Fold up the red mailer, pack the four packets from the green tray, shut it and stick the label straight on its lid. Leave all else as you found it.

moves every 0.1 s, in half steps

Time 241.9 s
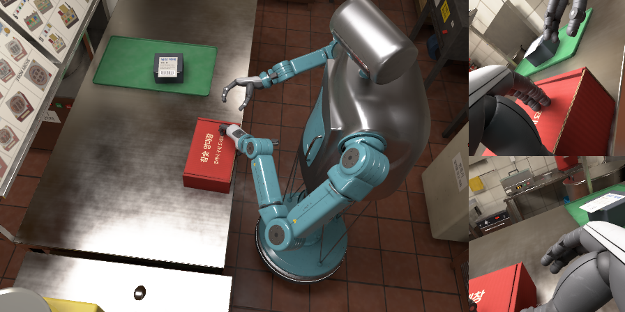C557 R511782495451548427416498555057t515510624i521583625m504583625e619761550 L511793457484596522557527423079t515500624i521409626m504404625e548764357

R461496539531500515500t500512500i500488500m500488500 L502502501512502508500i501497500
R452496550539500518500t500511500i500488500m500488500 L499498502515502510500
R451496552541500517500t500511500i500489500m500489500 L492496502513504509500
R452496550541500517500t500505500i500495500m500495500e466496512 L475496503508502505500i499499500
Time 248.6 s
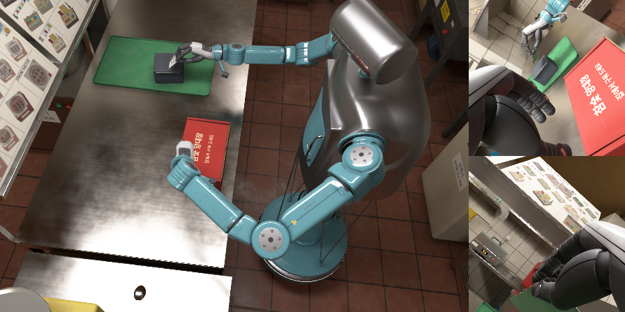C557 R458772539417556499444417499000t515542624i521553625m504553625e583765544 L471764417483596523503524403040t515481624i521426626m504425625e532728338

Ri500495498
hold
R504498490499494502500 L503498499
R516498449499478502500 L508500498500496500500
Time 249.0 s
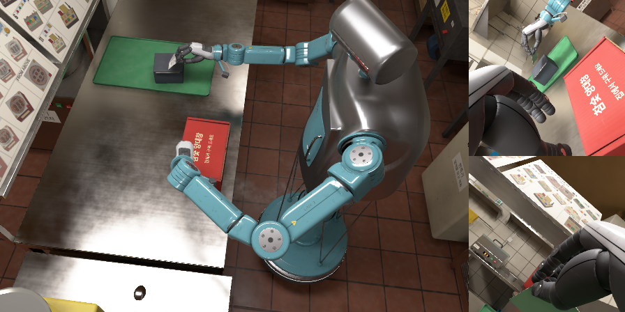C557 R459772537417556496445417498000t515542623i521553625m504553625e583765544 L471764417483596523503524403040t515481624i521426626m504425625e532728338

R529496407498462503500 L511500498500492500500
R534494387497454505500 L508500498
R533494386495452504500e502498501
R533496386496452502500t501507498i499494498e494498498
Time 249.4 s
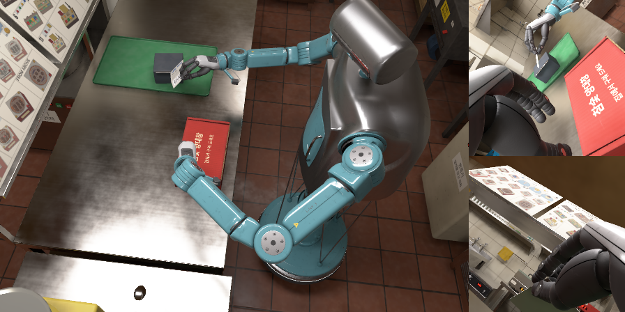C557 R466771512421553468450415482000t515542623i521553625m504553625e585765546 L473764417482596522506524403040t515481624i521426626m504425625e534727336

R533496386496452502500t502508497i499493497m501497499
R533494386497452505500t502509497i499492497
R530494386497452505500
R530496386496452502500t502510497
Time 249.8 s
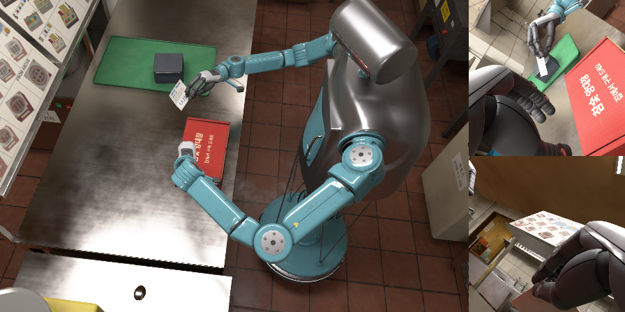C557 R473770487436550442461413468000t514542623i521551625m505553625e581765544 L473764417482596522506524403040t515481624i521426626m504425625e534727336

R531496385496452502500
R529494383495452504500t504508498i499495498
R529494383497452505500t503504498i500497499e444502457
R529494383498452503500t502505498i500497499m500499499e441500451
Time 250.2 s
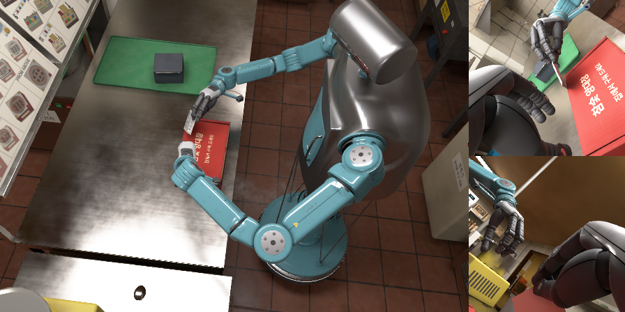C557 R481768461458546422477411460000t514544623i521551624m505552625e571765537 L473764417482596522506524403040t515481624i521426626m504425625e534727336

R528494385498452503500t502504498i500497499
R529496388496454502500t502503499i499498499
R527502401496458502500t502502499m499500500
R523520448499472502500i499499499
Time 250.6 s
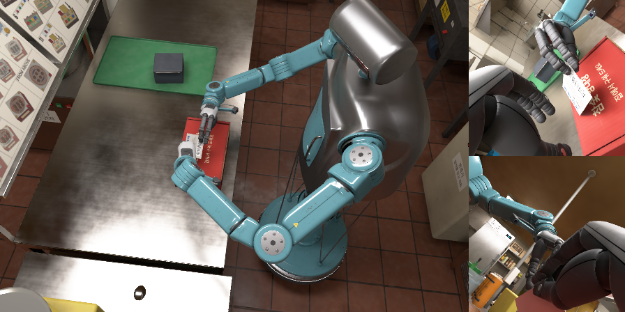C557 R488768439484544411492410457000t514543623i521552625m504552624e558764524 L473764417482596522506524403040t515481624i521426626m504425625e534727336

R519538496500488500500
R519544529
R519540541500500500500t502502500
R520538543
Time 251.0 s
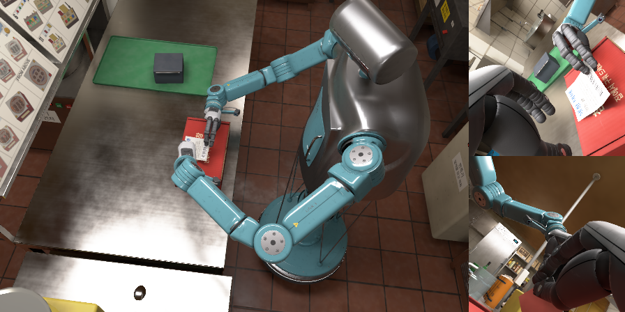C557 R492777444487544411493410457000t514543623i521552624m504552624e560765524 L473764417482596522506524403040t515481624i521426626m504425625e534727336

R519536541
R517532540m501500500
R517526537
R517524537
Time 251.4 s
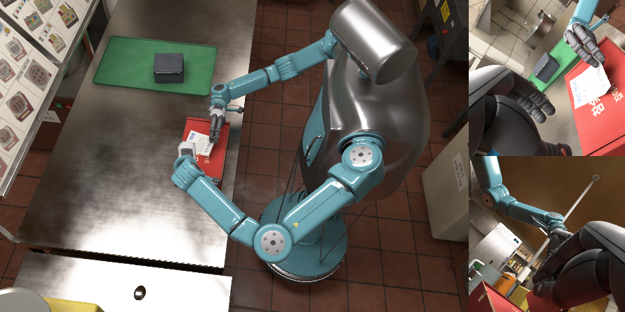C557 R496783453487544411493410457000t514543623i521552624m504553624e564766528 L473764417482596522506524403040t515481624i521426626m504425625e534727336

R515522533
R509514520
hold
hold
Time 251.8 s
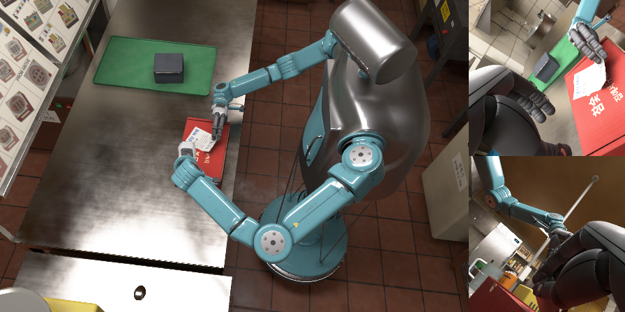C557 R497786456486544411493410457000t514543623i521552624m504553625e566767529 L473764417482596522506524403040t515481624i521426626m504425625e534727336

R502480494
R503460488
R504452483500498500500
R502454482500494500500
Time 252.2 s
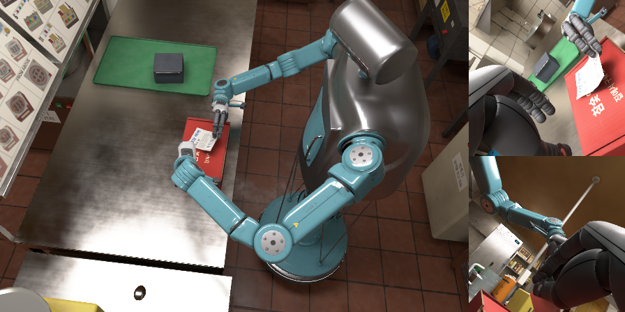C557 R498778454488544411494410456000t514543623i521552624m504553625e567766532 L473764417482596522506524403040t515481624i521426626m504425625e534727336

R498464480500482500500
R497478479500466500500
R495492478500456500500
R495502482500456500500t502503499i500497499
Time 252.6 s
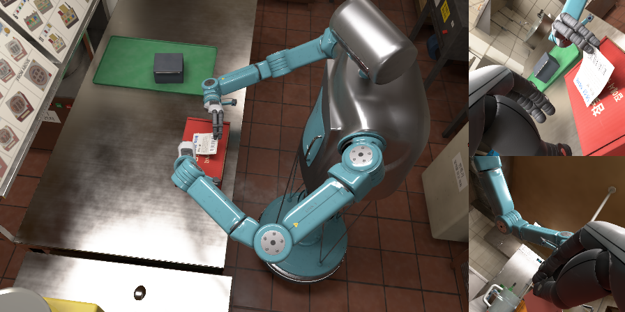C557 R498774449510544411505410456000t514543623i521552624m504553625e555761526 L473764417482596522506524403040t515481624i521426626m504425625e534727336

R494516498500472500500t502504499i500496499m500499500
R495530516500488500500t502505498i500495499
R497540524t502504499i500496499
R494538525
